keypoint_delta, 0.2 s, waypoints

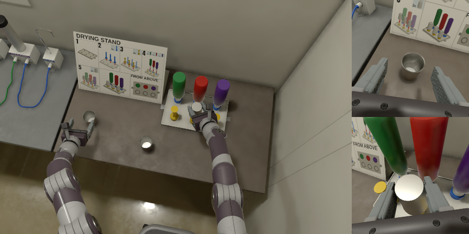R 112 1226 531, -28 53 80, 95 0 33, 50. L -384 1273 474, 7 53 84, 100 1 -9, 80. Base. Camera 2193, 2 93 37, 100 -2 0

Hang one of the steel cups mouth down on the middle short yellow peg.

R501535499510501504491501497 L500500500 B500500500
